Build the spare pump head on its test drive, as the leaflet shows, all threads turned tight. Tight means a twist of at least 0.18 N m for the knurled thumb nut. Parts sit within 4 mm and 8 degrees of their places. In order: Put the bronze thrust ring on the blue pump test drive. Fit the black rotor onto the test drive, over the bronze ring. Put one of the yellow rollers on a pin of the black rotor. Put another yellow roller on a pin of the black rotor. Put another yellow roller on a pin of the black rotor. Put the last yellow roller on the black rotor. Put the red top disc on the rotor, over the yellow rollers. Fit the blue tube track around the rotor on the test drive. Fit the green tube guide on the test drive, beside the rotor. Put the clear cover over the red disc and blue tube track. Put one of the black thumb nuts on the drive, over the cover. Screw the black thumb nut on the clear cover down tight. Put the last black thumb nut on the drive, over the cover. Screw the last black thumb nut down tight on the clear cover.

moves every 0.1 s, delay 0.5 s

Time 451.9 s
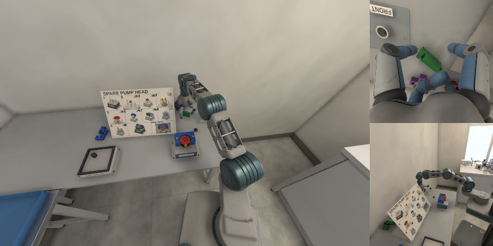C549 R500660417499600505406497535092t500444657i562500657m500556657r523500598e528587347 E512549

R500500500
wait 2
Rt500508500m500490500
hold
Rm500490500
Rt500503500m500490500
Rt500503501m500491500
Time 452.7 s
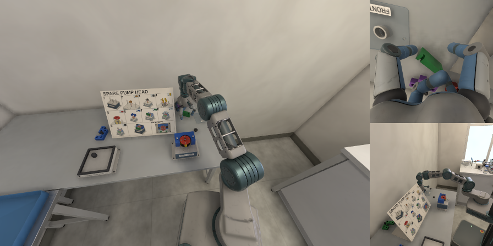C549 R500660417499600506406497535092t500444657i562500657m500556657r523500598e528587347 E512549

Rt500505501m500491500
Rt500507501m500490500
Rt500509499m500490499
Rt500510498
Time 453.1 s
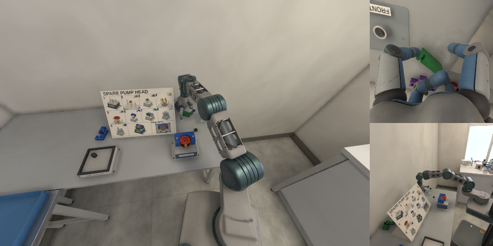C549 R500660417499600506406497535077t500451657i562500657m500546658r523500598e528587347 E512549

Rt500510496
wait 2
R500496500
R500489499
R502477496
R505470490
